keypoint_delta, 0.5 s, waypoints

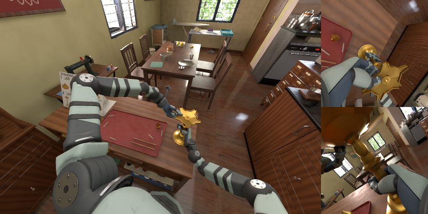R 119 593 400, -74 2 68, 68 -2 74, 0, tips 12 40 102, 17 43 106, 4 37 103, -10 38 102. L 116 473 389, 88 9 -47, 4 -99 -12, 2, tips 12 -33 103, 19 -48 104, 5 -47 104, -8 -36 47. Base. Head 33 46. Camera 1548, 0 72 69, 100 0 0

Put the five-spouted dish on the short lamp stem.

R500500500t502513493i499485493m500498499r500500500 L500500500501472497499529503t500514501i500482501m500483500r500501504 B500500500
